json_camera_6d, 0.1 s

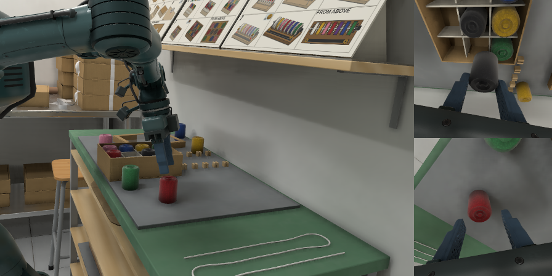R -95 62 910, 17 96 21, 8 -23 97, 56. L -128 -47 1152, 33 89 31, -23 -24 94, 41. Base. Camera 369, 9 -97 -22
{"right": {"position": [-0.095, 0.062, 0.910], "rotation": [-0.983, 0.144, 0.113, 0.078, -0.230, 0.970], "gripper": 0.056}, "left": {"position": [-0.128, -0.047, 1.152], "rotation": [-0.917, 0.380, -0.124, -0.228, -0.241, 0.943], "gripper": 0.041}, "base": [0.000, 0.000, 0.000]}

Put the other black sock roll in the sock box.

{"right": {"position": [-0.093, 0.063, 0.906], "rotation": [-0.982, 0.151, 0.110, 0.074, -0.227, 0.971], "gripper": 0.056}, "left": {"position": [-0.171, -0.044, 1.121], "rotation": [-0.941, 0.338, -0.018, -0.100, -0.228, 0.969], "gripper": 0.032}, "base": [0.000, 0.000, 0.000]}
